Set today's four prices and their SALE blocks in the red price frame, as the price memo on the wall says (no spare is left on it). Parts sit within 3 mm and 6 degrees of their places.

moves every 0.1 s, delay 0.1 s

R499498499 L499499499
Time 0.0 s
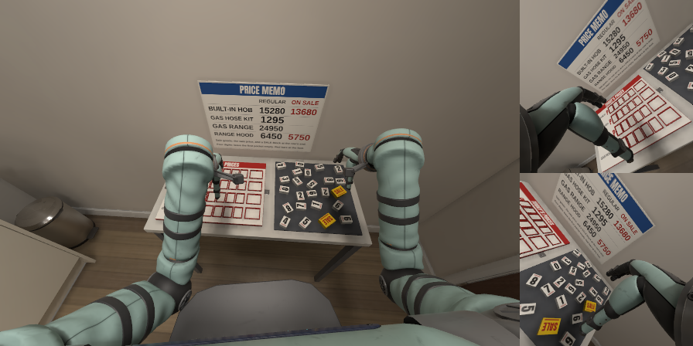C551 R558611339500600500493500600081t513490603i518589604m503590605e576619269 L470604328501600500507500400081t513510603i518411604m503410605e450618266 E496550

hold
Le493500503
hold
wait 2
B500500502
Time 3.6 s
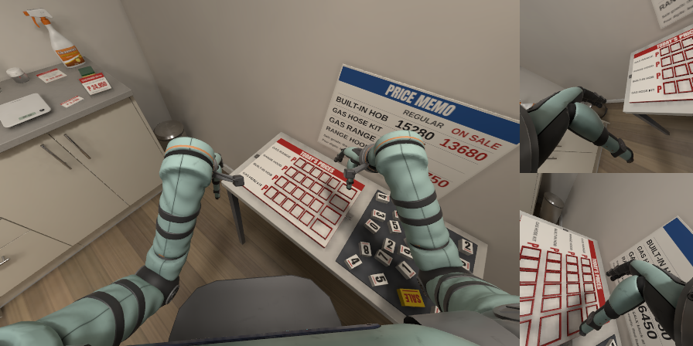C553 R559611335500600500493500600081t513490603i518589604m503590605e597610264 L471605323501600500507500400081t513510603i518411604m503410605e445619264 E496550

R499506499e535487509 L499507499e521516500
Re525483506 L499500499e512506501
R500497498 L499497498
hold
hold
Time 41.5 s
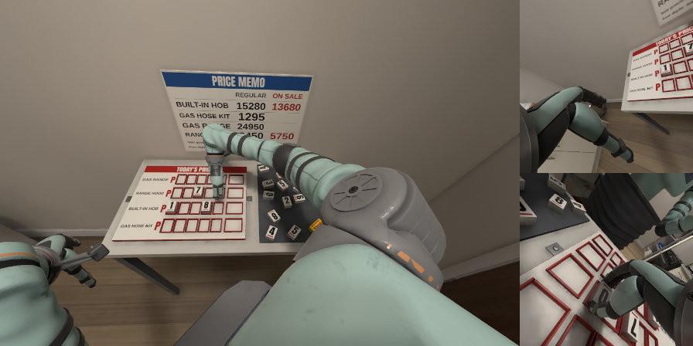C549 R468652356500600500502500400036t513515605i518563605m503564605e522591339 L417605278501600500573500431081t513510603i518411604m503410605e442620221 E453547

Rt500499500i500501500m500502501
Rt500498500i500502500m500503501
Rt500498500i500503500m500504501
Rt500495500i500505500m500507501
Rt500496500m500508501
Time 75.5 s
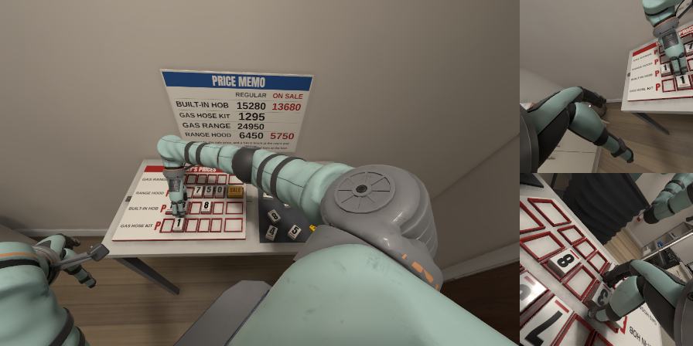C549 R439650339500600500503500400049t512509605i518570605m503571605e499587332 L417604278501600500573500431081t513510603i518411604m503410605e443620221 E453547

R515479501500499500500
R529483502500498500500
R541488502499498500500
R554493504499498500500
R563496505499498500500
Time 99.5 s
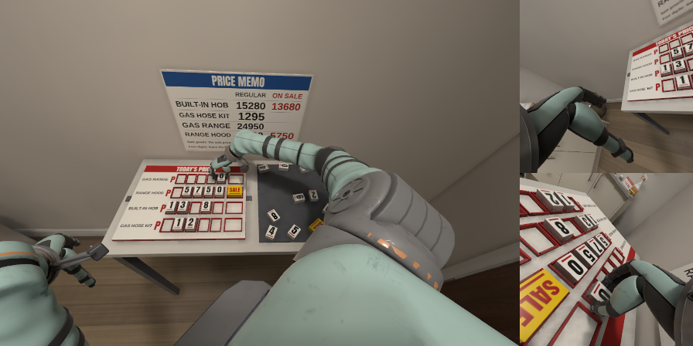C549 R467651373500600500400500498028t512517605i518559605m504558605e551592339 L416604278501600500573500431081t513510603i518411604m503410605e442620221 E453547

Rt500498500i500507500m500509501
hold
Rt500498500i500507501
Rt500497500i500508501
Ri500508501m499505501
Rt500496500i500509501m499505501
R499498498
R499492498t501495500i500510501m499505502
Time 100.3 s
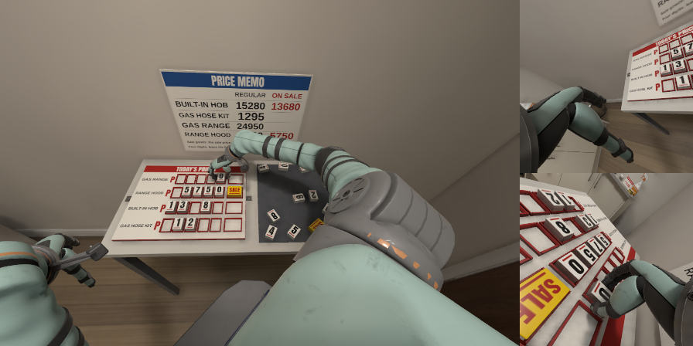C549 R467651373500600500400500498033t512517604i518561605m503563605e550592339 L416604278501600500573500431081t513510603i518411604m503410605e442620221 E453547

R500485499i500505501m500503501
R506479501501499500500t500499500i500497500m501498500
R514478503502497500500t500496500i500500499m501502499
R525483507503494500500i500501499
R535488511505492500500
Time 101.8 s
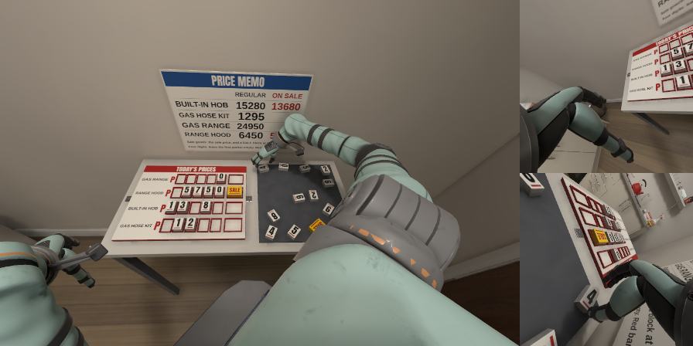C549 R509646388492598519407499464048t513509604i518570605m504570605e573585333 L416604278501600500573500431081t513510603i518411604m503410605e442620221 E453547

hold
hold
hold
R500503499
R500507499
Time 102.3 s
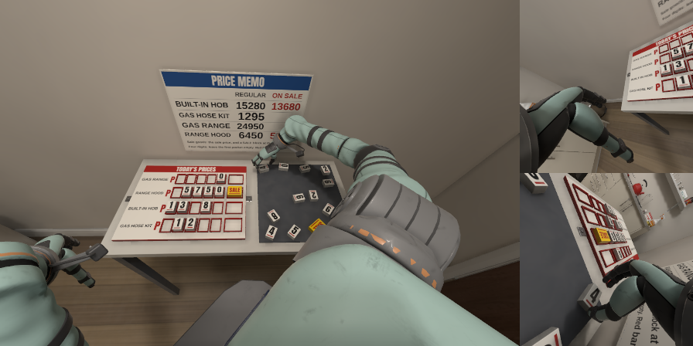C549 R510648388492598519407500464048t513509604i518570605m504570605e573585333 L416604278501600500573500431081t513510603i518411604m503410605e442620221 E453547

R500509499
R500509499t500502500i500498500m500498500
R500506498t500505500i500497500
R500503498t500503500i500498500
R501501499t500505500i500495500m500495500
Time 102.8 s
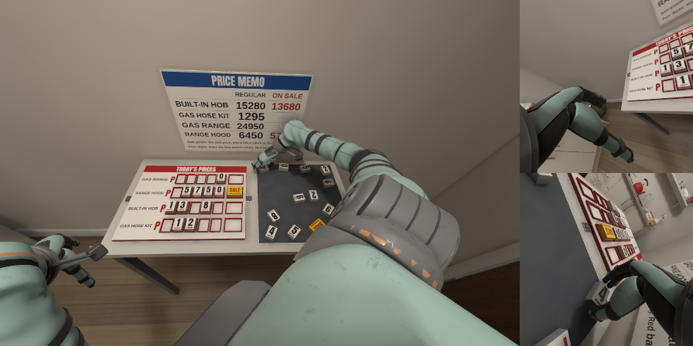C549 R510653388492598519407499464043t513512604i518567605m504568605e571588332 L416604278501600500573500431081t513510603i518411604m503410605e442620221 E453547

Ri500495500m500495500
Rt499500500i500498500m500498500
Rt500510498i500494499m500498499
Rt501521495i500489498m500495498
R500497498t502526493i499485497m500492498
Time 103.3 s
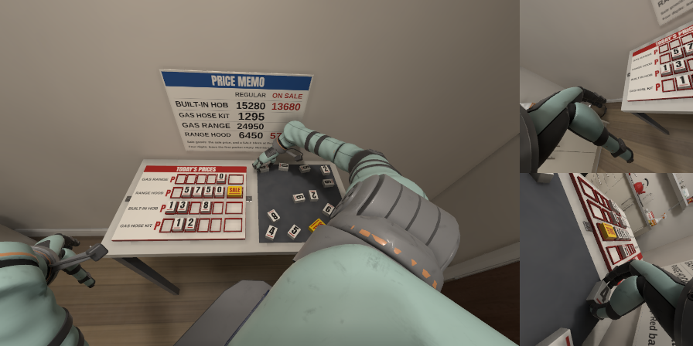C549 R510653388492598519407500464036t513516604i518564605m504565605e571588332 L416604278501600500573500431081t513510603i518411604m503410605e442620221 E453547

R500490498t502522494i499486497
R499482499t502520495
R494478497500504499500t502517497i500488498
R486477496500510499500t501514497i500490498m500494499
R473481493500520500500t501512498i500492499m500496499
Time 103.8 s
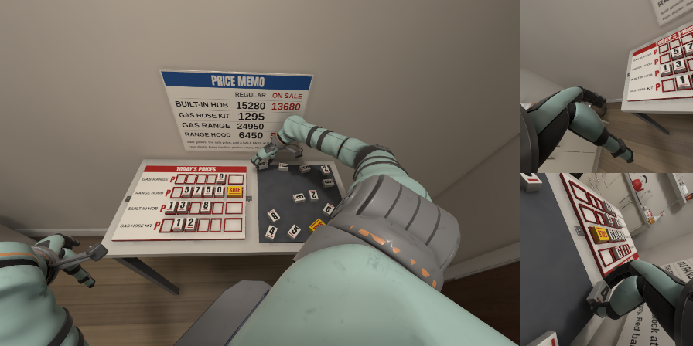C549 R507645388495598520404501470035t513516604i517564605m503564605e574583333 L416604278501600500573500431081t513510603i518411604m503410605e442620221 E453547

R462487490500528500500t501510498i500494499
R454492488500534500500t501508499i500495500m500498500
R449495486500537501500t500507499e480513505
R444496485501539501500m500497500e464538498
R439497486501544500500t500508499e445549494
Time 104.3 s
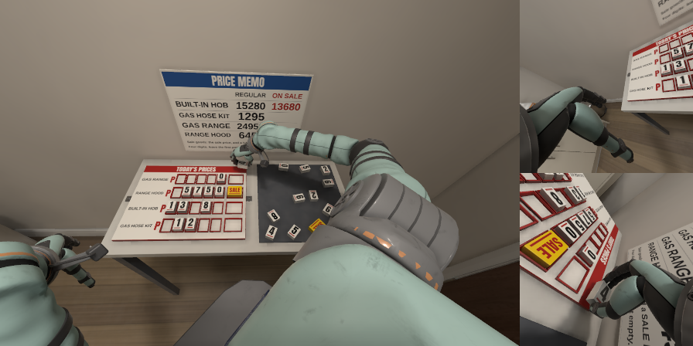C549 R482642381508598518406502533036t513516604i518564606m503565605e566588335 L416604278501600500573500431081t513510603i518411604m503410605e442620221 E453547

R437497488501547500500e426547492
R436497487502548500500
R437498486502547500500t500507499i500496499m500498499
R439498486502545500500
R449500487501538499500t500506499
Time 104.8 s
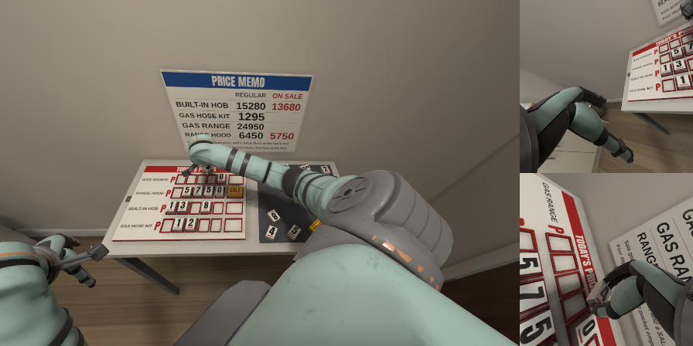C549 R449642375519598506466501594036t513515604i518564605m503565605e519605327 L417605278501600500573500431081t513510603i518411604m503410605e442620221 E453547

R463503488501528499500t501507499
R476505491501518499500t501509498i500494499m500497499
R488506494501509500500t501511498i500493499m500496499
R496505497500504500500t501512498
R499503499t501512498i500492499
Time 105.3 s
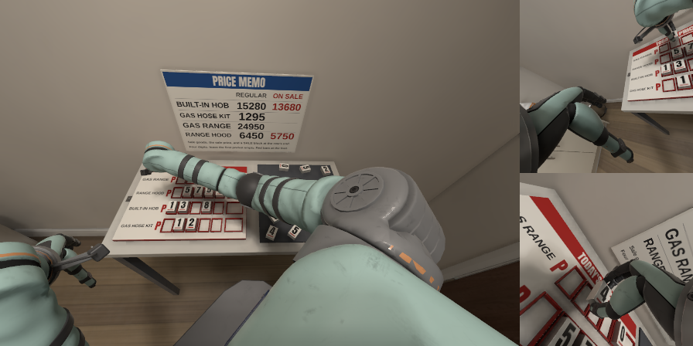C549 R437645372521598500497500600036t513516604i518564605m503564605e499600321 L417605278501600500573500431081t513510603i518411604m503410605e442620221 E453547

R500501499m500496499
hold
hold
R500499498
R501503498
R501507499
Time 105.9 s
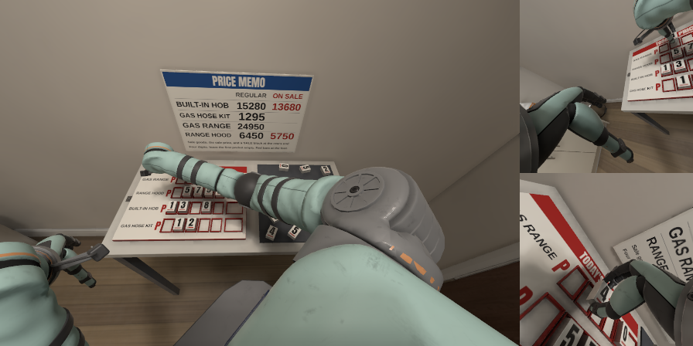C549 R437646372521598500497501600035t513516604i518564605m503564605e498600321 L417605278501600500573500431081t513510603i518411604m503410605e442620221 E453547

R501509499
R500510499t500511499i499493499
R500507499
R501504499t500508499i500495499m500497500
Rt500503499i500498500m500499500
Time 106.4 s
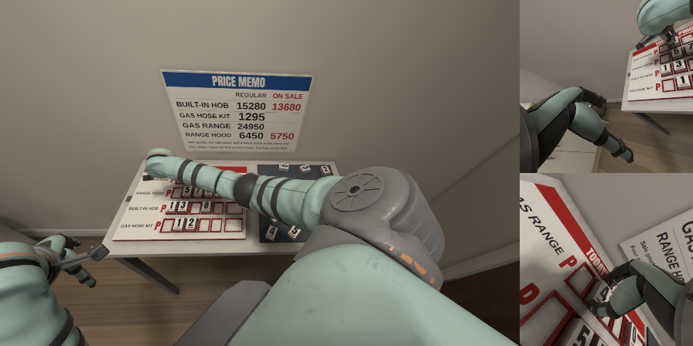C549 R437651372521598500497501600036t513516605i517564605m503564605e498600320 L417605278501600500573500431081t513510603i518411604m503410605e442620221 E453547

Rt500500499i501501500m500501500
Rt500499500i501501500m500501500
Rt500498500i500502500m500502500
Rt500498500i500503500m500503500
Rt500496500i500506500m500504500
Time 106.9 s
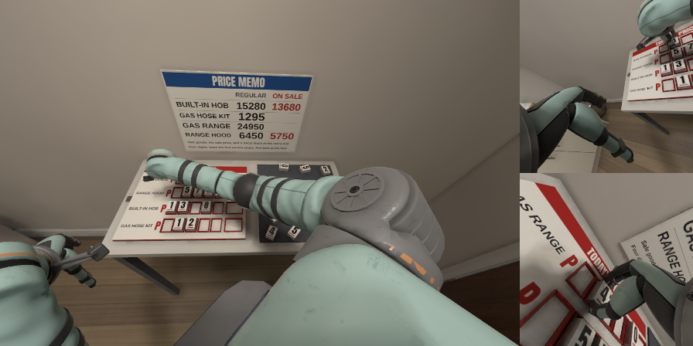C549 R436652372521598500497500600039t513513604i518564605m503566605e498600320 L417605278501600500573500431081t513510603i518411604m503410605e442620221 E453547

Ri501506500m500503500
R501499499i501505500m500501500
Ri500502500
Ri500500501
Rm500501500
R501496499i500499500
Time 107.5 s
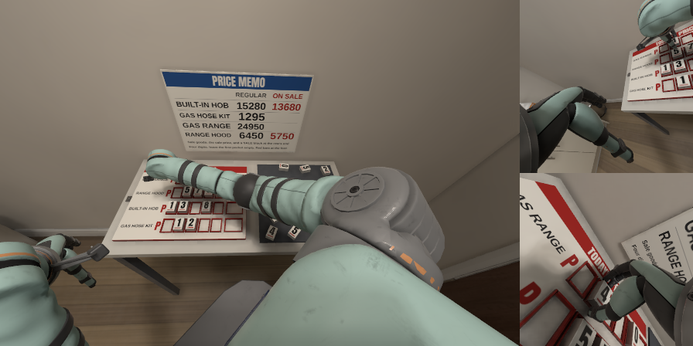C549 R437652372521598500497501600048t513510604i518571605m503569605e498600320 L417605278501600500573500431081t513510603i518411604m503410605e442620221 E453547

R501490499
R501484499
R507480500501502500500
R515479501501505501500e510504504
R527484503500509501500e518509503
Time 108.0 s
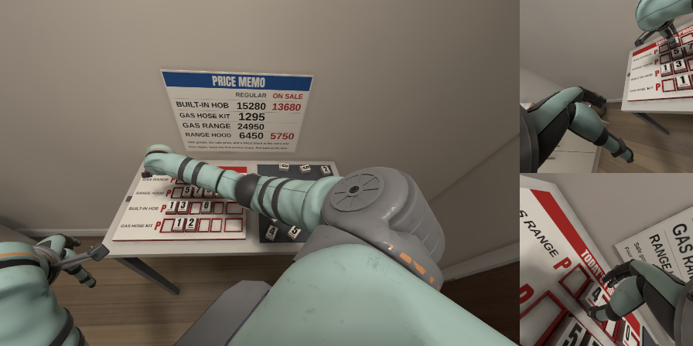C549 R439645372520598500499500600048t513510604i518570605m503570605e501602321 L417605278501600500573500431081t513510603i518411604m503410605e442620221 E453547

R540489506500512502500
R552493508500516502500
R561495509500519502500
R564498510501521502500
R565499510502521502500e530515491
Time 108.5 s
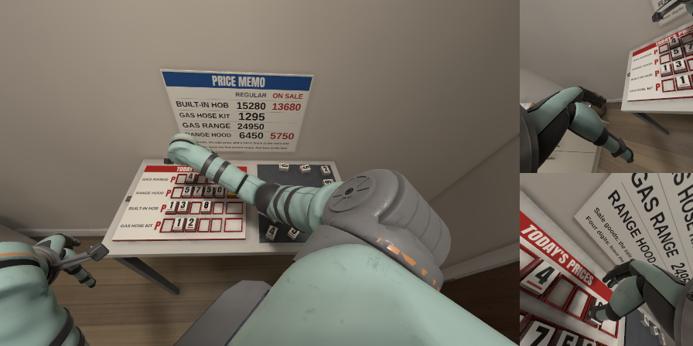C549 R464641376515599495527501596048t513510604i518570605m503570605e517612317 L417604278501600500573500431081t513510603i518411604m503410605e442620221 E453547

R565499510502521502500e530513492
R565499510501521502500e527511492
R564499509501520502500e525509492
R564499509502520502500e524506493
R565499509502521501500e523504495
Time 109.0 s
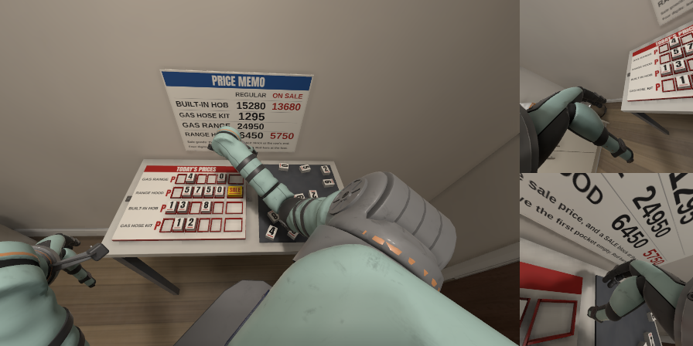C549 R499641382507600494561501579048t513510604i518570605m503570605e532618313 L417604278501600500573500431081t513510603i518411604m503410605e442620221 E453547

R565499509502521501500e522502497
R564499509503521501500e522501499
R563499509503520501500e523499501
R562501509503520501500e522497502
R558502508503519501500e521495503
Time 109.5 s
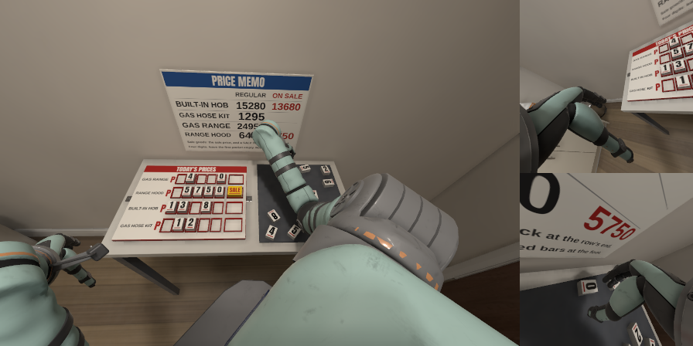C549 R534641388501600497587501550048t513510604i518570605m503570605e545618312 L417604278501600500573500431081t513510603i518411604m503410605e442620221 E453547

R546505505502515500500
R533507504502510500500
R519509502502506500500
R509509500501503500500
R504506499
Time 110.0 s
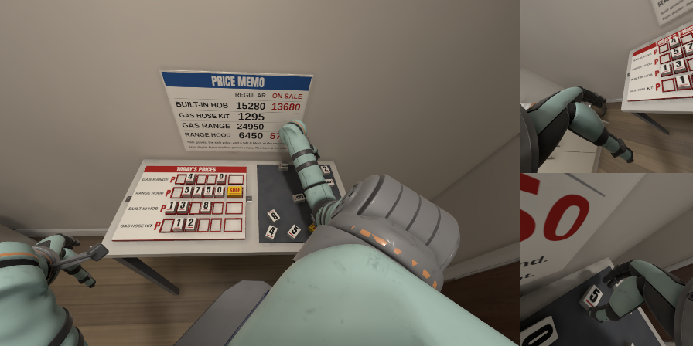C549 R553646391500600500595500530048t513510604i518570605m503570605e551617313 L416604278501600500573500431081t513510603i518411604m503410605e441620221 E453547

R501503499
hold
hold
hold
R500502498500501500500
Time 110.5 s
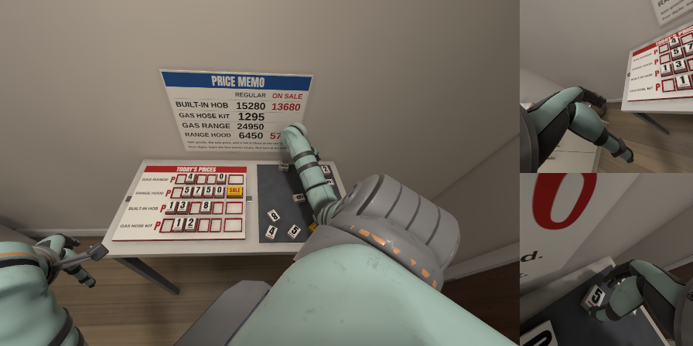C549 R554647391500600500595500530048t513510604i518570605m503570605e552617313 L416604278501600500573500431081t513510603i518411604m503410605e442620221 E453547

R500507498
R500509499
R500509499t500501500i500498500m500498500
R500506499t500505500i499497500m500499500
R500503499t500502500i500498500m500498500
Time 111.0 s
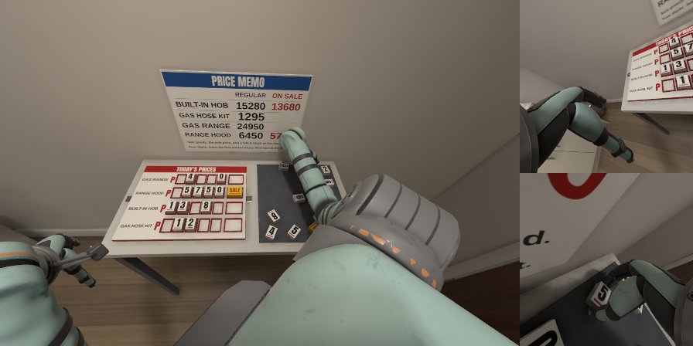C549 R554653391500600500596500529046t513510604i518569605m503569605e552617312 L416604278501600500573500431081t513510603i518411604m503410605e442620221 E453547

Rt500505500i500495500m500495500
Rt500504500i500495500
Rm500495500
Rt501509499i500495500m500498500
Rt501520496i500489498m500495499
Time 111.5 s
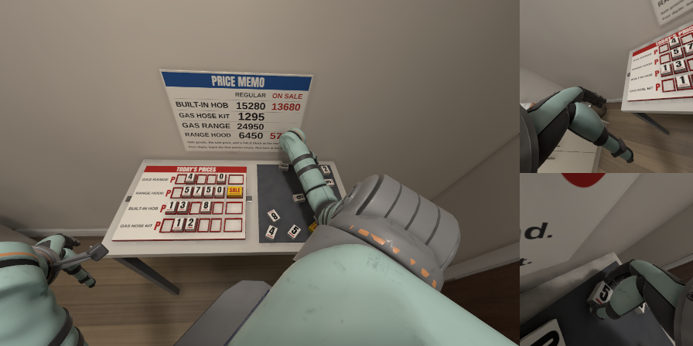C549 R554653391500600500596500529037t513514605i518564605m503564605e552617312 L416604278501600500573500431081t513510603i518411604m503410605e442620221 E453547

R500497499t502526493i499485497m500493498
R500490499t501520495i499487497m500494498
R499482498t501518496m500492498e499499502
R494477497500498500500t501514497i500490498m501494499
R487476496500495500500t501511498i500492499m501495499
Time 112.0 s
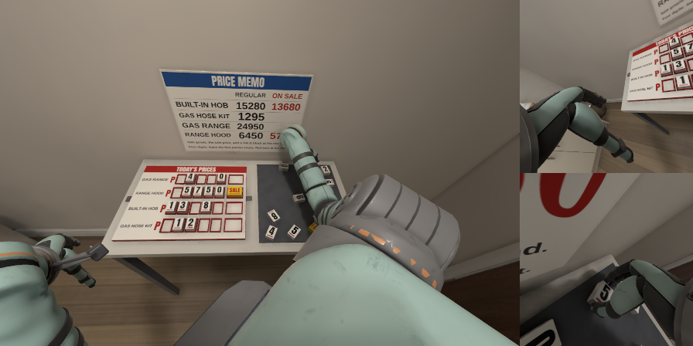C549 R553647391500600500595500530035t513516604i517564605m503564605e551617313 L416604278501600500573500431081t513510603i518411604m503410605e442620221 E453547

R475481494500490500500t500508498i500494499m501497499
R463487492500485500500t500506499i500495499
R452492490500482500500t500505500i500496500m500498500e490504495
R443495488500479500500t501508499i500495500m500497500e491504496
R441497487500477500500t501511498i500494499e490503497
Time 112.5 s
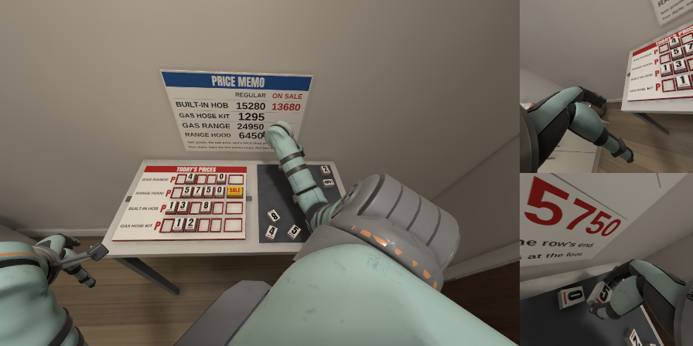C549 R531641387500600500582500557036t512515605i518564606m504564605e546619310 L416604278501600500573500431081t513510603i518411604m503410605e442620221 E453547

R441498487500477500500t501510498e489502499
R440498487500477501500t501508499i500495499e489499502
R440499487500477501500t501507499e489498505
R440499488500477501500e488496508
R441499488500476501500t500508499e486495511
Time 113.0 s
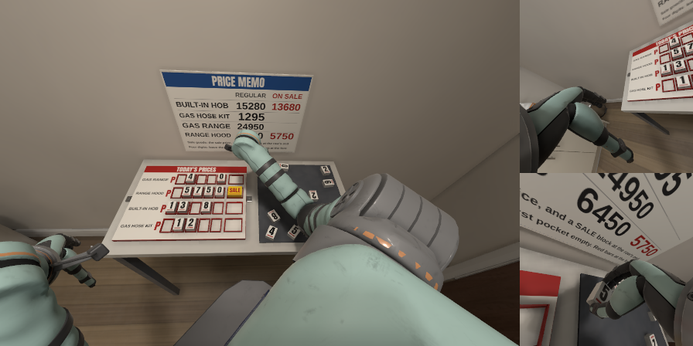C549 R498641380500600500550499586036t513515604i518564605m504564605e539619312 L416605278501600500573500431081t513510603i518411604m503410605e442620221 E453547

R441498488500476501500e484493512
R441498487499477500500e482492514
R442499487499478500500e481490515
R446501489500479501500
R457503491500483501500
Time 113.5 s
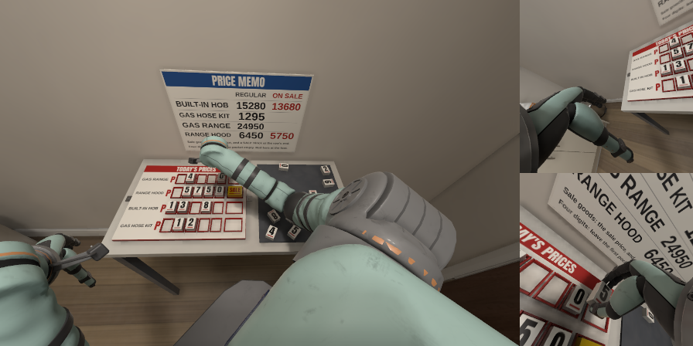C549 R466641374501600500510500599036t513515604i518564605m504564605e529614319 L417604278501600500573500431081t513510603i518411604m503410605e442620221 E453547

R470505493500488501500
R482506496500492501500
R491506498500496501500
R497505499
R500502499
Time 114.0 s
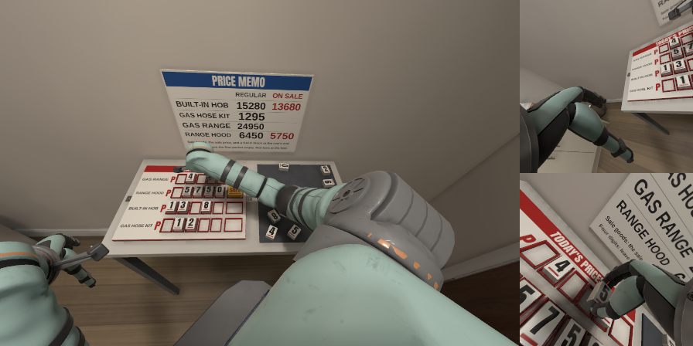C549 R457645373500600500497500600036t513515604i518564605m504564605e526613320 L417604278501600500573500431081t513510603i518411604m503410605e442620221 E453547

R501500499
hold
hold
hold
R500502499
R500507499
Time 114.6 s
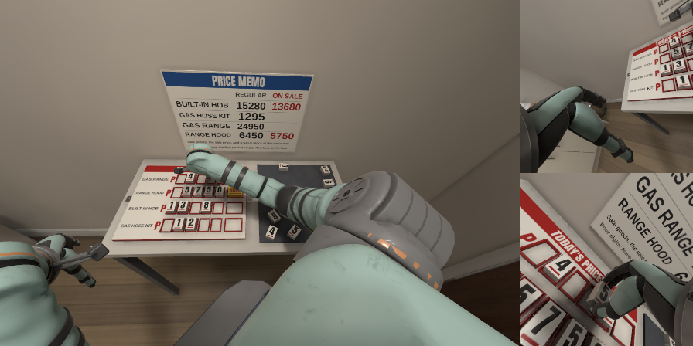C549 R457646373500600500497500600036t513515604i518564605m504564605e526613320 L417604278501600500573500431081t513510603i518411604m503410605e442620221 E453547

R500509499500501500500
R500509499
R500506499t502508499m499497499
R500503499t501506499i500496499m499498499
R500501499t500502500i500499500m500499500
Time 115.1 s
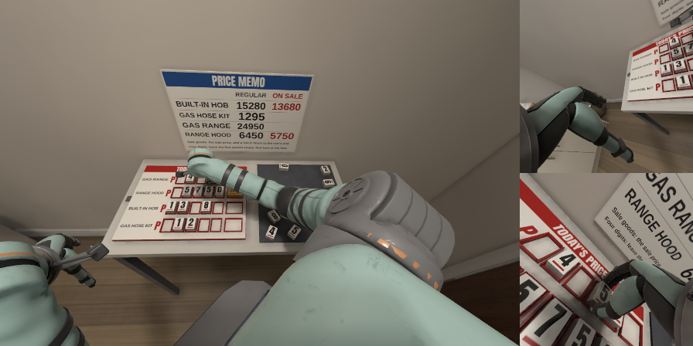C549 R457651373500600500498500600036t513515604i518564605m503564605e526613320 L417604278501600500573500431081t513510603i518411604m503410605e442620221 E453547

Rt499500500i500501500m501501500
Rt499499500i500502500m501502501
Rt500498500i500502500m500503500
Rt500498500i500503500m500504500
Rt500495500i500504500m500506500
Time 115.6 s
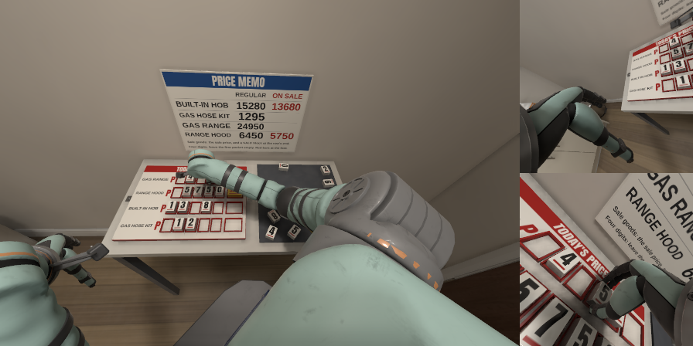C549 R457651373500600500498500600040t513513605i518566605m504565605e526613320 L417604278501600500573500431081t513510603i518411604m503410605e442620221 E453547

Rt500496500m500506501
Rm500503500
Rt500499500
Rm500499500
hold
R500496499
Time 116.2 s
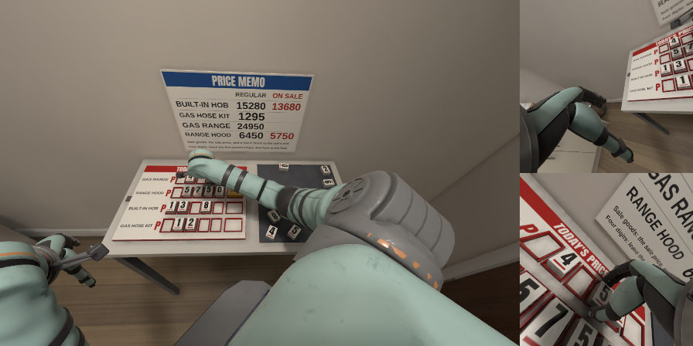C549 R457652373500600500498500600048t513509605i518569605m504570605e526613320 L417604278501600500573500431081t513510603i518411604m503410605e442620221 E453547

R500490499
R501484499500499500500
R507480498500497500500e508498504
R515480498500494500500
R527484499500489500500
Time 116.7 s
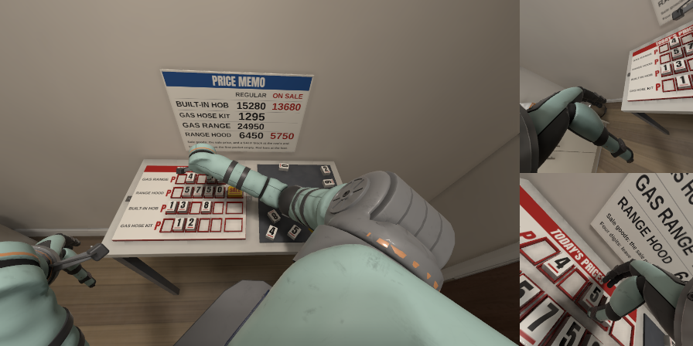C549 R460644372500600500493500600048t513509605i518569605m504569605e530613321 L417604278501600500573500431081t513510603i518411604m503410605e442620221 E453547

R540489500500484500500
R553493499500480500500
R561496499500476500500
R564498499499474500500
R565499498499473500500
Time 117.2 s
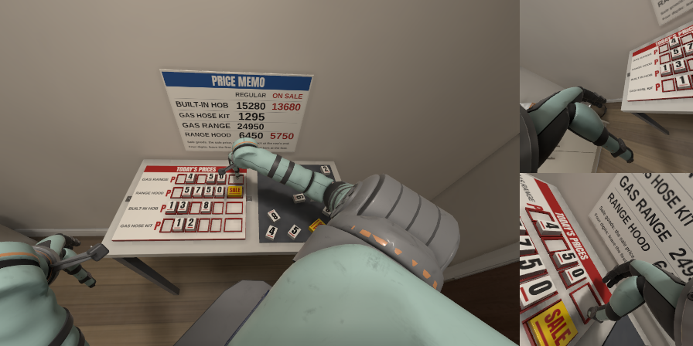C549 R488641372500600500455500589048t513509605i518569605m504569605e567604322 L417604278501600500573500431081t513510603i518411604m503410605e442620221 E453547

R564498498500473500500
R564498498500474500500
R565499498499474500500
R564499499499474500500e537447489
R565498500500474500500e526464485
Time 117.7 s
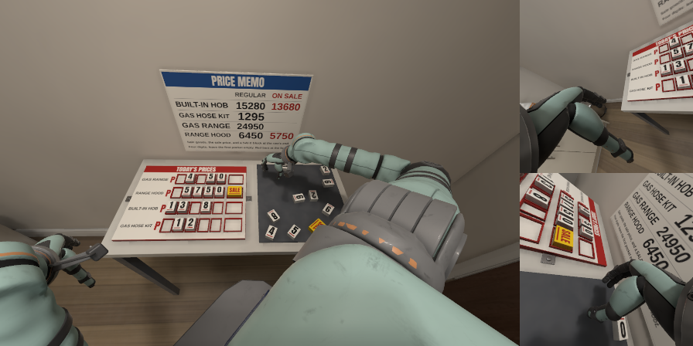C549 R523641372500600499417500555048t513509605i518569605m504569605e597577315 L416604278501600500573500431081t513510603i518411604m503410605e441620221 E453547

R565498501501474500500e518487480
R564498500500474500500e511504480
R564499498500474500500
R563501498500474500500
R558502498500476499500
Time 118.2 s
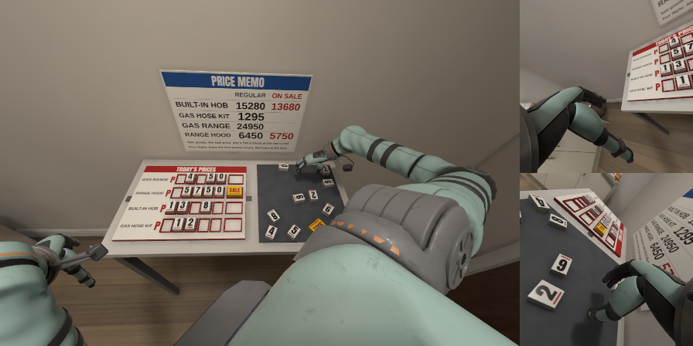C549 R558641372499600500400499510048t513509605i518569605m504569605e603576307 L416604278501600500573500431081t513510603i518411604m503410605e441620221 E453547

R547505498500480499500
R534509498499486499500
R520511498499492499500
R510511498500495499500
R504508498
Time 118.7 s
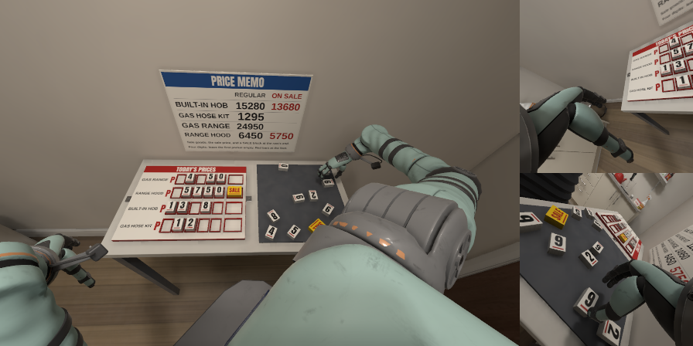C549 R574646372499600500401499486048t513509605i518569605m504569605e599579310 L416604278501600500573500431081t513510603i518411604m503410605e441620220 E453547

R501503498
hold
R500499499
hold
hold
R500503498
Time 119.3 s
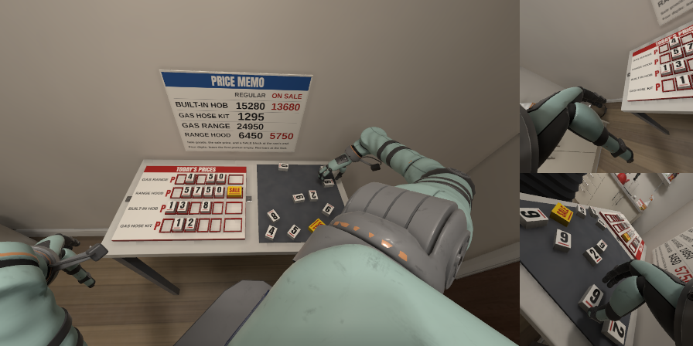C549 R575647372500600500401500485048t513509605i518569605m504569605e599580310 L416604278501600500573500431081t513510603i518411604m503410605e441620221 E453547

R501507497500500499500
R501509498
R500509499t500502500i500498500m500498500
R500507499t500505500i500497500
R500503499t500502500i500498500m500498500
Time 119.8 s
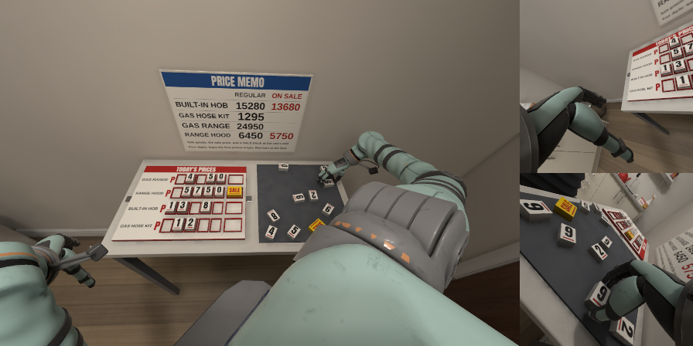C549 R575653372500600500401500485045t513510605i518568605m504568605e597583310 L416604278501600500573500431081t513510603i518411604m503410605e441620221 E453547

R499500498t500505500i500495500m500495500
Rt500501500i500498500m500497500
Rt501511498i500493499m500496499
R500498499t502522495i499486497m500493498
Rt502527492i499483496m500491497
